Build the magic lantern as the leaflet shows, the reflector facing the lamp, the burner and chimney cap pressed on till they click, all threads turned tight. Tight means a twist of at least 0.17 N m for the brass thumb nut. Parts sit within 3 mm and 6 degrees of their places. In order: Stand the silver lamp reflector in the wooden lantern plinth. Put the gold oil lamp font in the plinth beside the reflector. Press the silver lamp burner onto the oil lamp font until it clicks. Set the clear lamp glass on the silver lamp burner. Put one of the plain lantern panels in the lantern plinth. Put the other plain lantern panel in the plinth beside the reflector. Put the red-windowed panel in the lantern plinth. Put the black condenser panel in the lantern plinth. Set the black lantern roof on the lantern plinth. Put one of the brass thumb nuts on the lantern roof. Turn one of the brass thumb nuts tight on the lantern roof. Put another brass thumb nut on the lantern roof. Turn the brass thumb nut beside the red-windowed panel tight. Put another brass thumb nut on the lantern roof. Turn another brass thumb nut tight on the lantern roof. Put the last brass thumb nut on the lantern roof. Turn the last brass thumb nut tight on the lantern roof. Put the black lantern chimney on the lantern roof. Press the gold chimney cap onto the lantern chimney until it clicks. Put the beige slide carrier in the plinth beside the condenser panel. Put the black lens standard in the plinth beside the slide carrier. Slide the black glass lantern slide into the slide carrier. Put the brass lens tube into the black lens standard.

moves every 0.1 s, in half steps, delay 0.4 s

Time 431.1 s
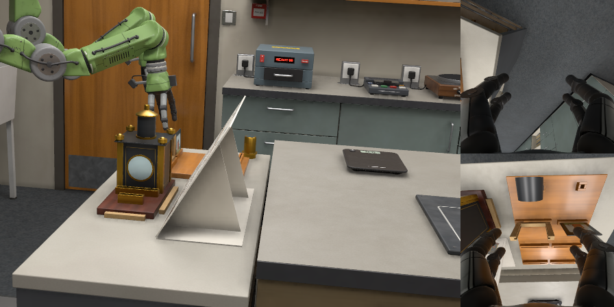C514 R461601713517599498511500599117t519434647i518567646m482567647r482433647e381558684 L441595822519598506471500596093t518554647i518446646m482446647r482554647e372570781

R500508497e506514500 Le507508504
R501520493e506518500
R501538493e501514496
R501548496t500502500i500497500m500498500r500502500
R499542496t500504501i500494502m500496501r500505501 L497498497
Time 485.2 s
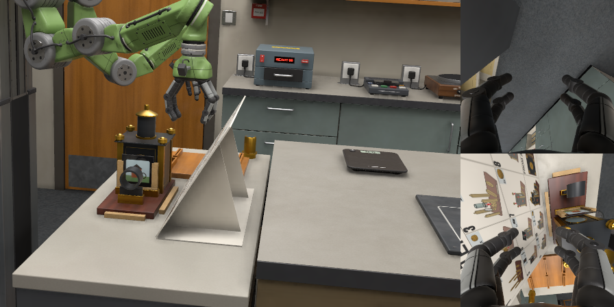C514 R484579637500600500403500523059t518462647i518537647m482538647r482462647e418537672 L480600849519598506466501594072t518544647i518455646m482455647r482546647e411577811

L545508418486424500500t500495500
L538506428486420500500t500498500i500503500m500503500r500497500
L533504436486420500500t500491499i500513498m500513498r500487498
L533504442486420500500t500498500i500502500m500503500r500497500
L531504446487418501500i500497500m500497500r500503500
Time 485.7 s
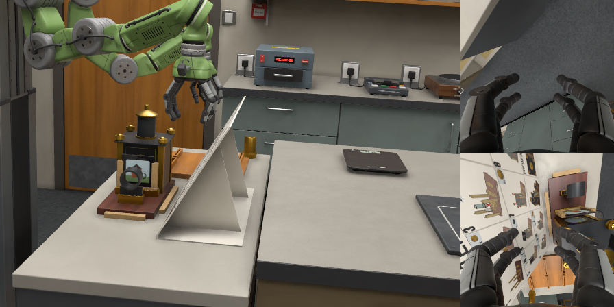C514 R484579637500600500403500523059t518462647i518537647m482538647r482462647e418537672 L492603826515599505422508562058t518538647i518464646m482464647r482536647e415573803

L531504446489418503500i500494501
L528504446490420501500
L530504445492418500500r500501500
L531504444493418501500
L533504439492418503500
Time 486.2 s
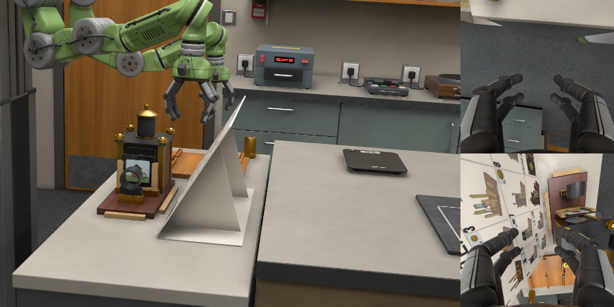C514 R484579637500600500403500523059t518462647i518537647m482538647r482462647e418537672 L501605810508600503401509489052t518534647i518466646m482467646r482534646e423566799

L536506434494418503500
L540508424494420503500
L544512411494424503500
L545512410497436503500
L540510418499454501500
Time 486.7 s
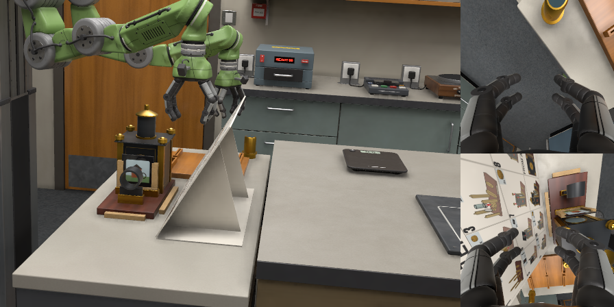C514 R484579637500600500403500523059t518462647i518537647m482538647r482462647e418537672 L511607793503600502438503421053t518535647i518465647m482465646r482535646e432557793

L527508436499470499500
L516506459499482499500
L507504479499490499500
hold
hold
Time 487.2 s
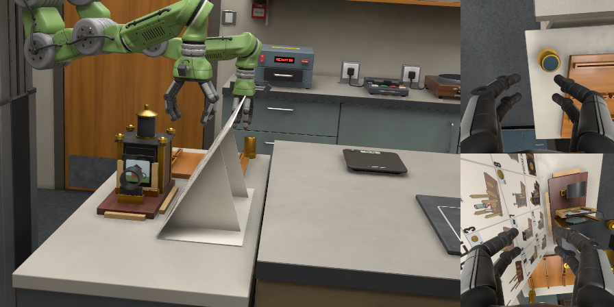C514 R484580637500600500403500523059t518462647i518537647m482538647r482462647e418537672 L522610771499600501487501401053t518535647i518465647m482465646r482535646e446546783

hold
hold
hold
L499500504
L500500506
